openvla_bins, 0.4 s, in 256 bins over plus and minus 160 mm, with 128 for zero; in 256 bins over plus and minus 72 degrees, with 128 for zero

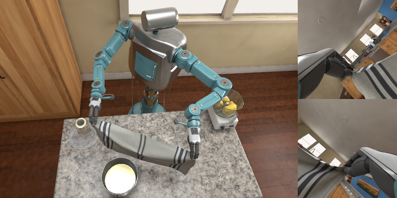R -282 118 1037, -5 99 -11, 4 -11 -99, 0, tips 14 44 124, 21 51 126, 3 51 125. L 212 276 967, 1 99 15, -1 -15 99, 0, tips 13 -42 124, 21 -47 125, 4 -48 126. Camera 1289, 7 -58 -81

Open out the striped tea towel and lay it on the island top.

128 134 131 129 128 128 0 128 128 128 128 128 128 128 128 128 135 131 130 129 128 125 1 128 128 128 128 128 128 128 128 128
